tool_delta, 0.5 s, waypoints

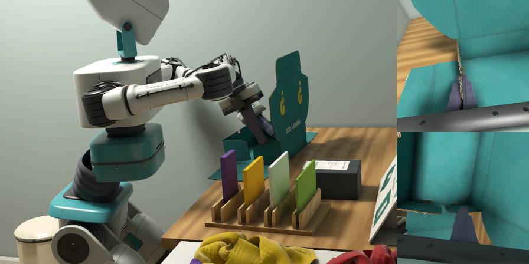R 159 466 1834, 40 91 -9, 82 -40 -40, 0. L 251 531 2084, 69 64 -34, -45 0 -89, 3. Base. Camera 552, -2 23 97, 100 8 0

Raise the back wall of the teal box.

R481507476509498513500 L496500506501502500498 B500500500
